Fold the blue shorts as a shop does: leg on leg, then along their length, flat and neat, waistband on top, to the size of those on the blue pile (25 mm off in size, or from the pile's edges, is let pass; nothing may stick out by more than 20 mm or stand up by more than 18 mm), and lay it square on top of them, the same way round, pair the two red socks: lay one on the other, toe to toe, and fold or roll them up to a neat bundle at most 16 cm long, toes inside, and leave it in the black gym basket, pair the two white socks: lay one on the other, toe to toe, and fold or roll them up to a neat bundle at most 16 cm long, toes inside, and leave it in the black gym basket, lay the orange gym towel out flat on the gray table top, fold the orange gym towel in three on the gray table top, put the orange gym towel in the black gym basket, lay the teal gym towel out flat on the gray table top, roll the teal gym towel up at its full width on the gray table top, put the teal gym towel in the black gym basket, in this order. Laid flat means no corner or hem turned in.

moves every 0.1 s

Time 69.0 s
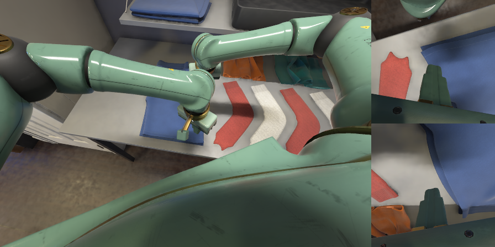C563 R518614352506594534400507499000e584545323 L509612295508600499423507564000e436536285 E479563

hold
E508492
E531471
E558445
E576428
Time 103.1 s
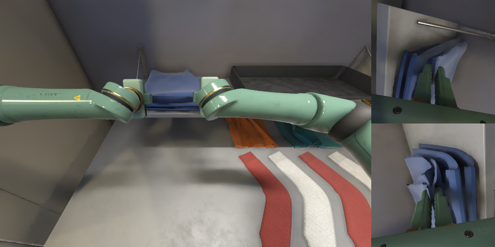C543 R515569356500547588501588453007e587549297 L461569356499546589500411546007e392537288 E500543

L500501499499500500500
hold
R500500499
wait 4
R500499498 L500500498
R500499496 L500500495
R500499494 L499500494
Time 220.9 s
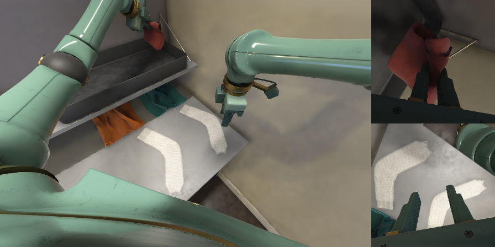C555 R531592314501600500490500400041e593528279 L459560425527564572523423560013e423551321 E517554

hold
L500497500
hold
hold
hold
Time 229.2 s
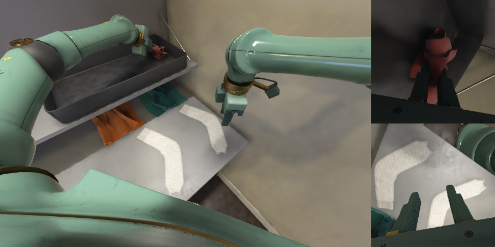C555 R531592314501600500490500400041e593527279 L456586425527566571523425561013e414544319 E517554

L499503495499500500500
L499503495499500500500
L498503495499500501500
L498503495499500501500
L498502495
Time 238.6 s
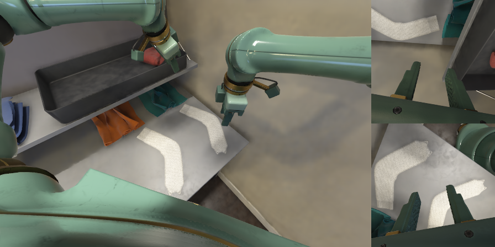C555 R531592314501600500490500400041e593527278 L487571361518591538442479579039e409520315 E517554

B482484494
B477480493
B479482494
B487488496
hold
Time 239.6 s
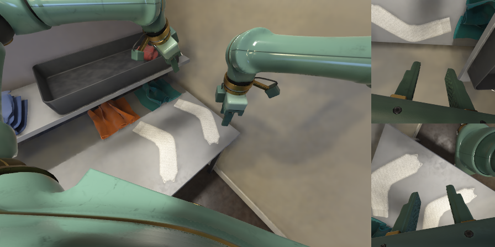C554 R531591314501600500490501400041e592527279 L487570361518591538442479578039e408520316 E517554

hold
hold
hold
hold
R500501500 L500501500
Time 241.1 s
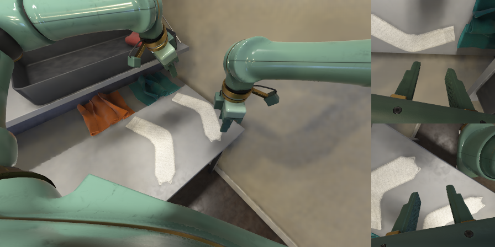C555 R529593309501600500490500400041e592525277 L485572355518591538442479579039e406528314 E517554

R500503498 Le499511502
hold
hold
hold
hold
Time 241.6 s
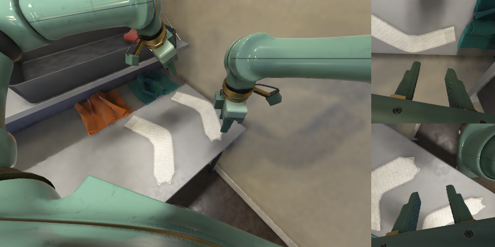C555 R529591308501600500490500400041e592523276 L485570354518591538442479579039e405528314 E517554

R501504505500499500500 L503508504500498499500
R502507510500498500500 L507516508500495497500
R502510513500497500500 L509521511499493496500
R502512514500497500500 L510523513499493496500
R503513515500497500500 L510525514499492496500
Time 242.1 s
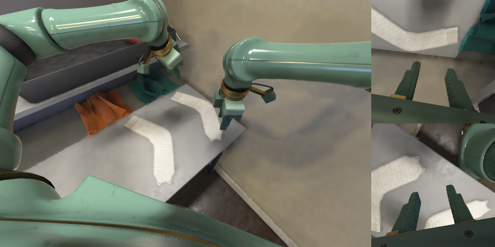C555 R530596313501600500494500400041e591527278 L488579359519590538434483573039e409533316 E517554

R503515516500496500500 L511527515499491495500
R503517516501496500500 L512530516499491494500
R503519516501496501500 L511532517499490494500
R503520516500495501500 L511532518499489494500
R502521515500495500500 L511532518499489494500
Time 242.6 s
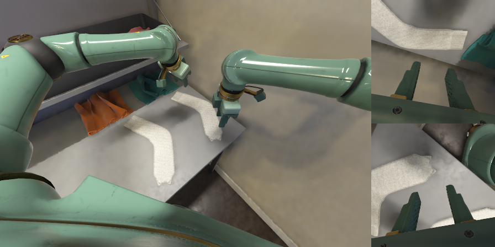C555 R532605322500600500502500400041e588537280 L495596368521590539420493560039e416543319 E517554

R501522513501495500500 L510533518499490494500
R501523512501495500500 L509533519500491494500
R501523511 L504532521500494496500
R501524509500498500500 L497530524
R501524508 L490528526
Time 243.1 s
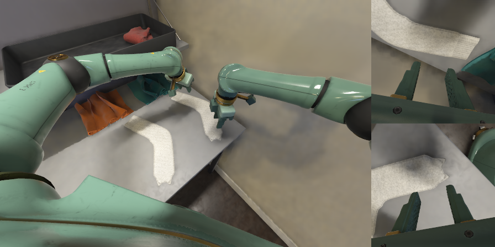C555 R533619329500600499510499400041e584547281 L498614380522589540413500549039e425554320 E517554

R500524507 L486527526
R500523505 L485525525
R500522502 L487524522
R500520501 L490524518
R500518500 L493522515
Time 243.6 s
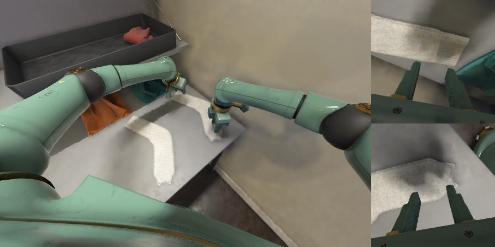C555 R533631332500600499510499401041e579556281 L491629393523589540413500549039e431561319 E517554

R500515499 L494520511
R500512499 L496517508
R500507499 L498510505
hold
hold
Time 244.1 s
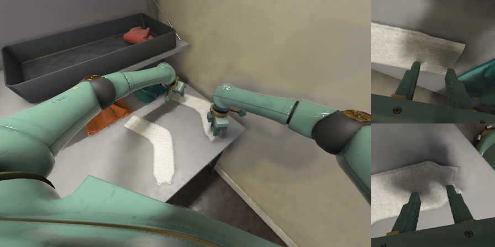C555 R533637332500600500510500401041e578559280 L489636397523589540413500549039e437565318 E517554

hold
R500500500
R500504500 L500504500
R500509499 L499508499
R500511499 L500510499
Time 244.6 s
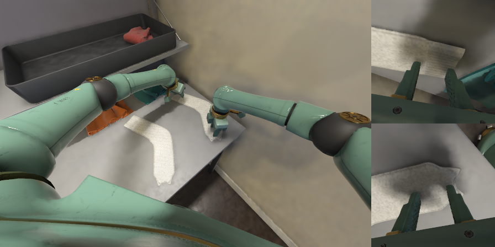C555 R533640331500600500510500401041e578560280 L489639397523589541413500549039e437566318 E517554

R500510500 L500509500501500500500
R500506500 L500506500
R500503499 L499505499
R500503500500500500497 L499504499
R500503501500500500492 L499503499499500500494
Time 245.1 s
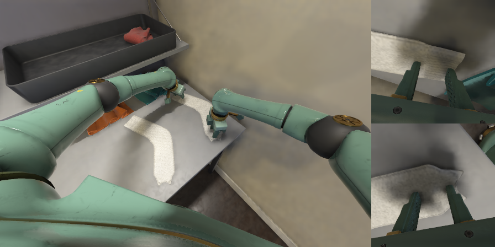C555 R533642332500600500510500401033e576563280 L489640397523588542413500549039e439568317 E517554

R500503501 L500503499
R500503501500500500496 L501503498499500500490
R500503502 L502503498
R500502502500500500494 L502503498500500500495
R500502502 L502503498
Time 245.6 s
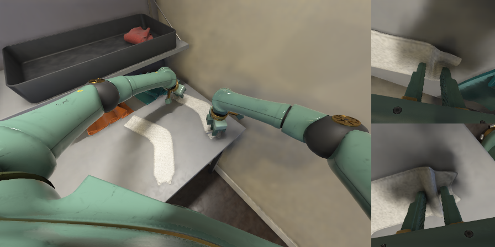C555 R533642333500600500510500401023e576563280 L490640397523588542413500549023e439568317 E517554

R500502502500501500495 L502502498499500500495
R499502503 L503503498
R499502502499500500495 L502503498500500501495
R500503502 L502502498
R500502502500500500495 L502502498499500500495
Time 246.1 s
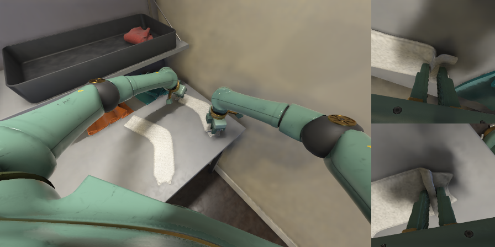C555 R533642334500600500510500401009e574563281 L492640396523588542413499549009e439568318 E517554

R500502502 L503503498
R500502502500500500497 L502503498499500500497
R500502503 L502502497
R500502503 L502503498
R499502502 L502503498
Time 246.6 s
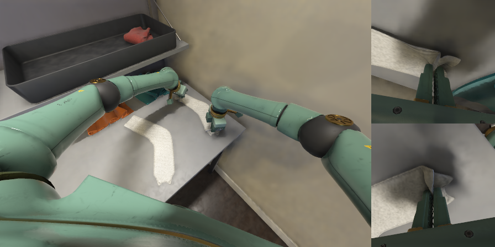C555 R533642336500600500510500401004e573563281 L492640395523588541413500549005e439568318 E517554

R499502502 L503502498
L502503499500500500500
hold
hold
L500502499
hold
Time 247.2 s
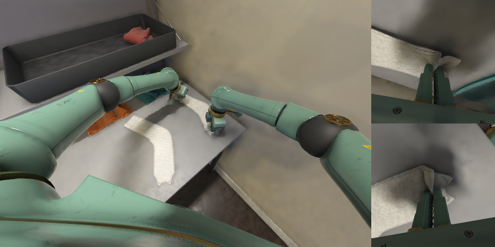C555 R532642336500600500510500401004e572563281 L493640395523588542413500549005e439568317 E517554

L500503499
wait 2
R501496499 L501496498
R502488498 L502489496
R503481496 L503481495
R503477494 L504477493
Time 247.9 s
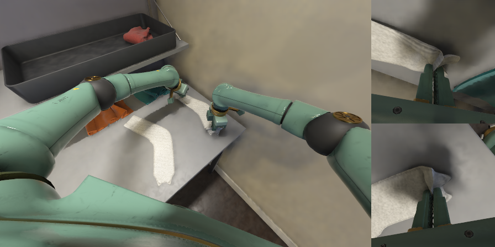C555 R533638335500600500510500401004e576560281 L494635393523588541413500549004e436565318 E517554

R503475492 L504475492
R504474491 L505473490
R504473488 L504473487
R504473485 L504473485
R502474485 L502474485
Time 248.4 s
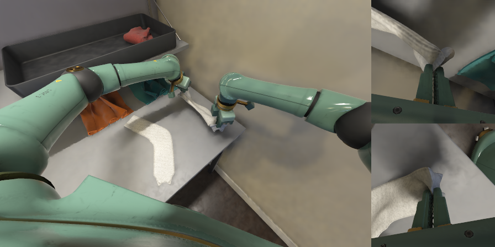C555 R535623329500600501510501400004e585551280 L496621387523588542413500549004e428559319 E517554

R499475485 L500475485e487485501
R497478485 L497478485
R496481486 L495480486
R495485487 L495485487
R495488489 L496488490
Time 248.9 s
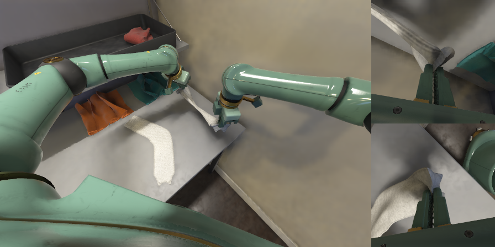C555 R534613322500600500510500400004e590544279 L495610380523588542413500549004e421553319 E517554

R497493493 L497493494
hold
L500500499
hold
hold
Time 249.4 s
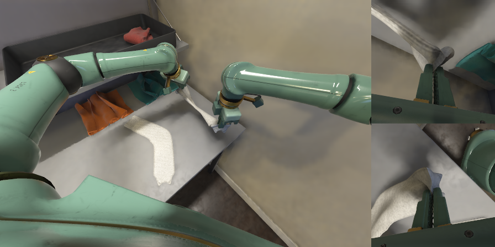C555 R533611320500600500510500400004e590542279 L494608378523588541413500549004e419552319 E517554

hold
B499500500
B491502500
B476505500
B462508501
B455511500
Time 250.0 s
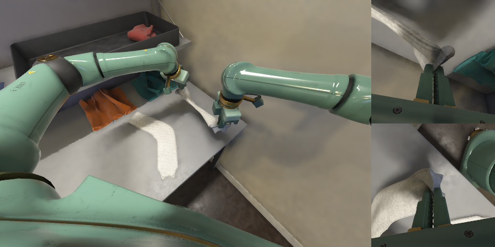C555 R533611320500600499510499400004e590542278 L494609378523588541413500549004e419552318 E517554

B455512499
B461509501
B473506501
hold
hold
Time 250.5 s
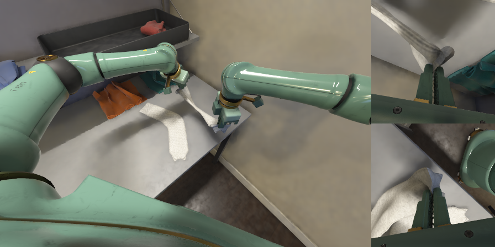C554 R533611320500600500510500400004e591543280 L494608379523588542413500549004e420553320 E517554

hold
hold
hold
hold
hold
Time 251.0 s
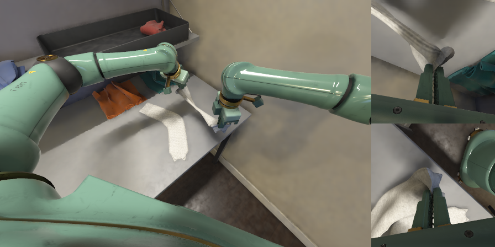C555 R533611320500600500510500400004e590543279 L494608378523588541413500549004e419552319 E517554

hold
hold
hold
hold
hold
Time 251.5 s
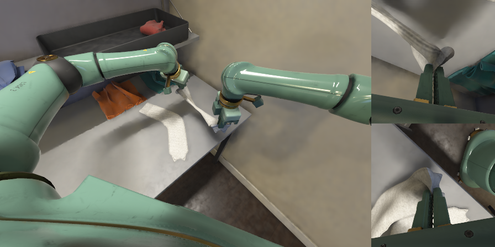C555 R533611320500600500510500400004e590543279 L494608378523588541413500549004e419552319 E517554

hold
hold
hold
R495499500 L495499500
R490499500 L490499500
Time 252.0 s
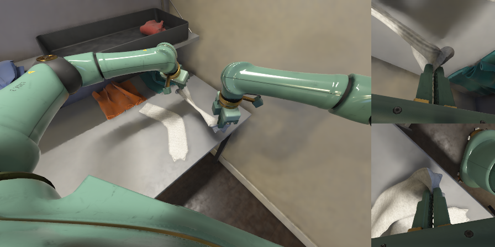C555 R532611320500600500510500400004e589542279 L493608378523588541413500549004e418552319 E517554

R487499500 L487499500
R486500500 L486500499
R485500500 L486500499
R484500499 L484500500
R483500499 L483500499
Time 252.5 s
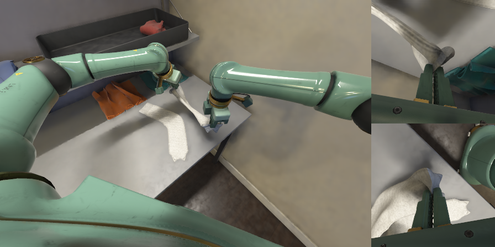C555 R524611320500600500510500400004e583543282 L485609378523588541413500549004e412552316 E517554

R483500499 L484500498
R483500499 L483500498
R482501498 L483501498
R482502497 L483503497
R483504496 L483505496
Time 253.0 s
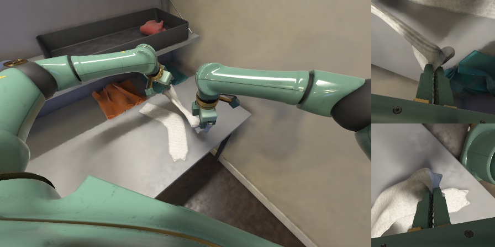C555 R515612320500600500510500400004e576543284 L476609378523588541413500549004e405552313 E517554

R483508495 L484509495
R483512495 L485513494
R484515496 L485516494
R485517495 L485517494
R485517495 L484516495
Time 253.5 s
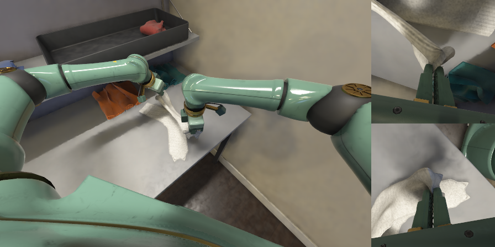C555 R505619318500600500510500400004e568548285 L467617375523588541413500549004e398555309 E517554

R485515495 L485515495
R485514496 L485514496
R485514496 L486514496
R486515496 L487514496
R486514496 L488514496
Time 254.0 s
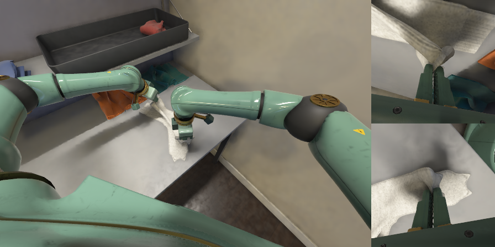C555 R497628315500600500510500400004e560554285 L459625373523588541413500549004e394557305 E517554

R489514496 L488514496
R490513496 L489512497
R491512495 L490512497
R493512495 L492512497
R495512496 L493511498
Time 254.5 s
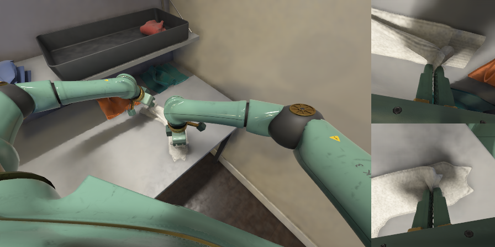C555 R492635313500600500510500400004e554559284 L454633371523588541413500549004e391559302 E517554

R495511496 L493510498
R496510496 L494509498
R497508497 L495508498
R498504498 L497504499
hold
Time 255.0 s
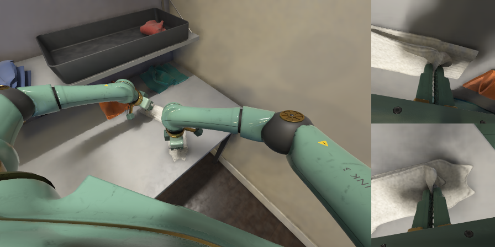C555 R490640312500600500510500400004e552562283 L451638370523588541413500549004e391560301 E517554

R500500499
hold
hold
hold
L500500499
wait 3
R500501500 L500500499
R500503500 L500502499
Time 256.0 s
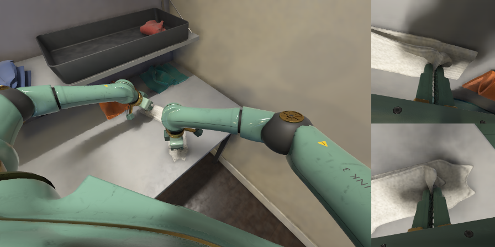C555 R490641312500600500510500400004e552562283 L451638370523588541413500549004e391560301 E517554

R500504499 L500504500
R500504499 L500505500
R500502500 L500504499
R500499500 L500501499
R500499499500501500506 L499500500500500500505
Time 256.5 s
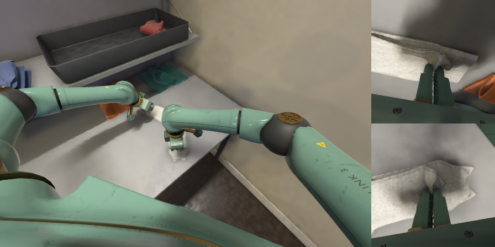C555 R490641312500600500510500400004e552563283 L451639370523588541413500549006e391561301 E517554

R500500498 L498500501
R501500497500500500510 L497500501500500500506
R501499497 L497500501
R500500497500500500506 L497500501500500500505
R500500496 L496500501
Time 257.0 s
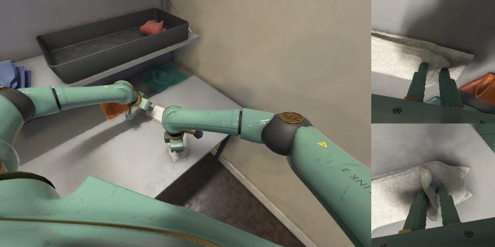C555 R490642310500600500509500400020e552563283 L449639371523588541413500549020e391561301 E517554

R501500496500500500505 L497500501500500500505
R501500497 L497500501
R500500497500500500505 L497500501500500500505
R500500497 L497500501
R501500497500500500505 L497500501500500500505
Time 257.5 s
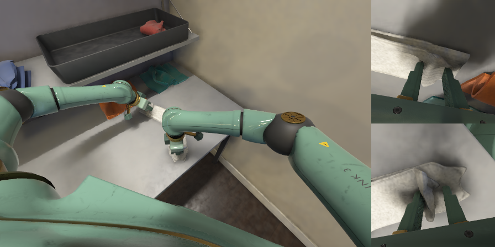C555 R490642308500600500509500400035e553563283 L447639372523588541413500549035e390561300 E517554

R501500497 L497500501
R500500496500500500505 L497500501501500501505
R500501496 L497500501
R500501497 L498500501500500500500
hold
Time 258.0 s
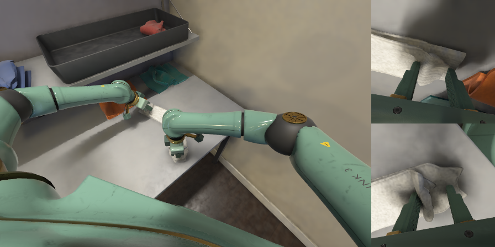C555 R490642307500600500509500400040e554563283 L446639372523588542413500549040e390560300 E517554

hold
hold
R500490499 L500493499
R500481499 L500486499
R500475500 L501482499
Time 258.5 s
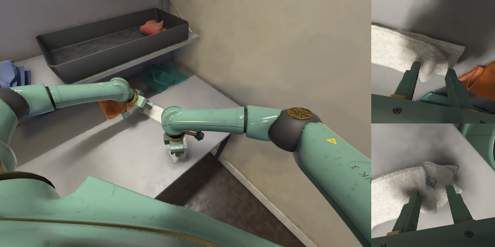C555 R490636307500600500509500400040e555561284 L446636372523588542413500549040e389559300 E517554

R502472500 L502481498500501501500
R506472500500502499500 L503481496498503502500
R512471501500503499500 L504481493496505504503
R521470502499504500500 L504480490495507505500
R529470503499504500500 L505479487494507506504
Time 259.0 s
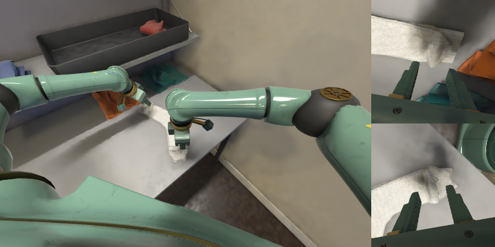C555 R497620308500600500504500400040e562550286 L448625368520592535417497556045e387555300 E517554

R534470503500504500500 L508480484494508506500
R536471503500504500500 L509481481494508506500
R535472502499504500500 L509482478494507506500
R533472500499504499500 L510483476494507506503
R530473499499503499500 L511485474494507505500
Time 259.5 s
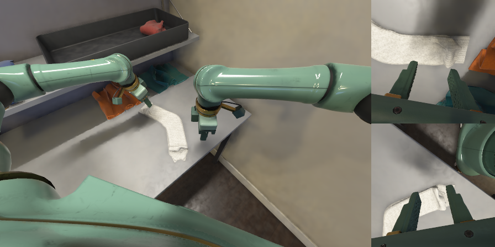C555 R516604309500600500497500400040e580537283 L452615357514597522426495568048e388550301 E517554

R528475498499502500500 L512488474494507505500
R526479498500502500500 L511490475495506505500
R524481498500502499500 L511491476496505504500
R521483497499502499500 L510494478496504504500
R517487498 L508495481496504503503
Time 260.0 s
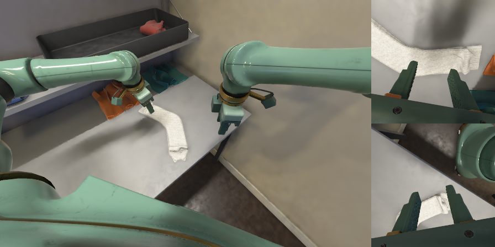C555 R529594308500600500493500400040e592529277 L458610344508599513434495575049e390548304 E517554

R510493499500501500500 L505497489
hold
hold
hold
hold
hold
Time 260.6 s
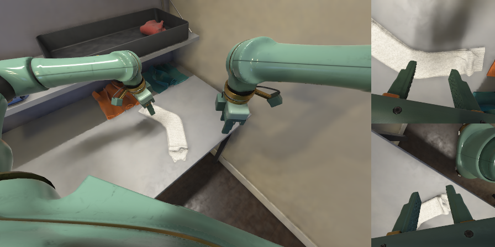C555 R530593307500600500492500400040e594528276 L459610342507599512435496576051e390547304 E517554

R492504499500499500497 L506502499500501501500
R484509499500498500492 L512505499499502501500
R480513499500498500500 L516507500498503501500
R478515499500497500494 L518508500498503502500
R475518498500497500500 L519510500498503502500
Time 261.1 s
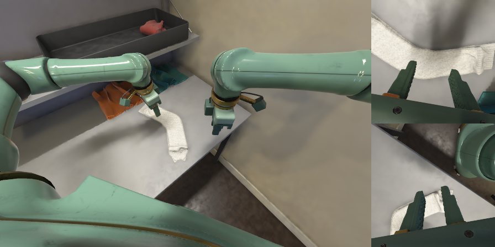C555 R522598307501600499496499400026e587531280 L466613342505599509438496579051e397549309 E517554

R473520498500497500493 L519512500498504502503e520503512
R473523498501497500500 L519513499497504502500
R473525498501497501493 L518514499497504502500
R473527498501496501500 L517516498498504502500
R474528498501496500496 L515518497498505502500
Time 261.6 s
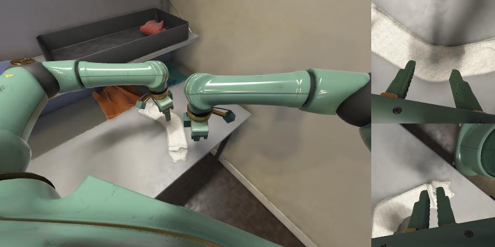C555 R507612307500600500502500400012e574541285 L476621342502600504444498583054e408553315 E517554

R474529498500497500500 L513518497497505501500
R474529498500497501494 L510518497497504501503
R478529498501497501500 L508518497
R482528498501497500500 L506518497
R488528499 L505518497
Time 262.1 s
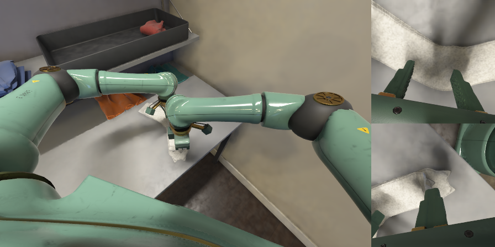C555 R494628306501600500508500400000e560553285 L481631341500600500449500586057e416559316 E517554

R494526500500498501500 L504517498
R498523500 L503515498
R500519500501500500500 L502512499
R500511499 L501507499
R500503499
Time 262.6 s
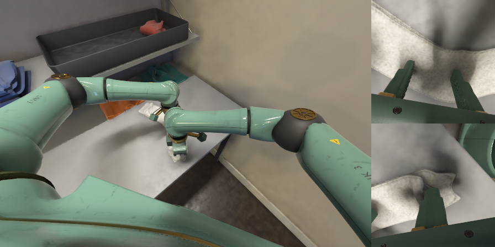C555 R493639306500600500510500400000e557561283 L483639340500600500449500586057e418563316 E517554

hold
hold
R500501500 L500501499
R500504500 L499503499
R500505499 L500504500
